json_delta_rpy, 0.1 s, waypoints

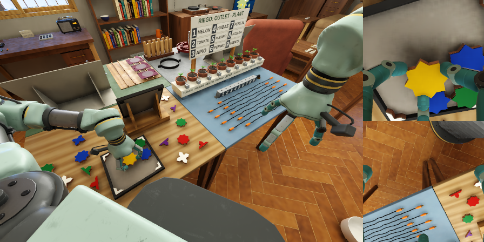R 433 -128 287, 0 0 -100, 0 100 0, 142, tips 0 -82 147, 71 41 147, -71 41 147. L 278 352 43, 0 0 -100, 30 96 0, 50, tips 0 33 146, 29 -17 146, -29 -17 146. Base. Head 23 47. Camera 98 32 600, 62 26 -74, 39 -92 0

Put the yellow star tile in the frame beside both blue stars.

{"right": {"position": {"x": 0.5, "y": -0.4, "z": -0.2}, "rotation": {"roll": 0.1, "pitch": -0.1, "yaw": 0.0}}, "left": {"position": {"x": -0.5, "y": -0.9, "z": -5.7}, "rotation": {"roll": -0.2, "pitch": 0.0, "yaw": 0.1}, "grip": 0.25, "thumb": {"thumb_x": 0.0, "thumb_y": -8.7, "thumb_z": -2.4}, "index": {"index_x": -10.5, "index_y": 5.6, "index_z": -3.4}, "middle": {"middle_x": 11.0, "middle_y": 6.6, "middle_z": -3.6}}, "head": {"pan": -0.3, "tilt": 0.0}}
